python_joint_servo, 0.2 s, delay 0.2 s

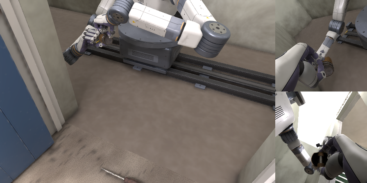R joints 39 -2 -49 57 156 -97 -90, 395 118 331, -72 70 3, 1 -4 100, 20, tips 2 22 122, 17 67 125, 6 45 63, -10 43 56, -22 41 51. L joints 54 68 -49 125 114 -60 -37, 394 145 353, 0 -27 -96, -9 96 -27, 0, tips 17 -41 106, 19 -51 107, 7 -45 66, -10 -41 59, -21 -41 53. Torso joints 14. Base. Camera 744 891 746, -42 -61 -67, -82 57 1
right.servo_j([0.683, -0.027, -0.850, 0.989, 2.728, -1.701, -1.572])
right.gripper.move(0.020)
right.move_thumb(0.002, 0.022, 0.122)
right.move_index(0.017, 0.067, 0.125)
right.move_middle(0.006, 0.045, 0.063)
right.move_ring(-0.010, 0.043, 0.056)
right.move_little(-0.022, 0.041, 0.051)
left.servo_j([0.941, 1.180, -0.849, 2.190, 1.991, -1.048, -0.641])
left.gripper.move(0.000)
left.move_thumb(0.017, -0.041, 0.106)
left.move_index(0.019, -0.051, 0.107)
left.move_middle(0.007, -0.045, 0.066)
left.move_ring(-0.010, -0.041, 0.059)
left.move_little(-0.021, -0.041, 0.053)
torso.move(0.014)
base.move(0.000, 0.000, 0.000)

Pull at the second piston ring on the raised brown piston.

right.servo_j([0.683, -0.027, -0.850, 0.990, 2.728, -1.700, -1.571])
right.gripper.move(0.005)
right.move_thumb(0.019, 0.064, 0.105)
right.move_index(0.022, 0.028, 0.106)
right.move_middle(0.006, 0.044, 0.063)
right.move_ring(-0.010, 0.044, 0.055)
right.move_little(-0.021, 0.041, 0.051)
left.servo_j([0.917, 1.214, -0.834, 2.248, 1.939, -0.983, -0.688])
left.gripper.move(0.007)
left.move_thumb(0.017, -0.031, 0.107)
left.move_index(0.018, -0.062, 0.108)
left.move_middle(0.006, -0.043, 0.072)
left.move_ring(-0.010, -0.041, 0.064)
left.move_little(-0.021, -0.040, 0.058)
